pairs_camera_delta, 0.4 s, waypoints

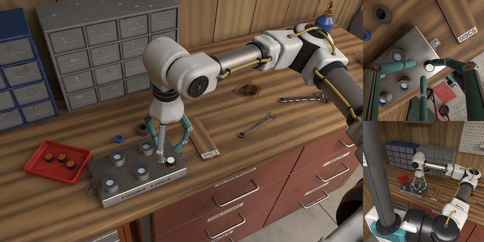R -42 81 822, -4 69 72, 75 50 -43, 38, tips 0 -26 199, 22 13 199, -22 13 200. Camera 725, 4 -69 -72

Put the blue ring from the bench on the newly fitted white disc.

position x=-118 y=-66 z=+48 rotation rx=-0.1 ry=+2.3 rz=+2.1 grip=-1 thumb thumb_x=+0 thumb_y=+0 thumb_z=+0 index index_x=+0 index_y=+0 index_z=+0 middle middle_x=+0 middle_y=+0 middle_z=+0
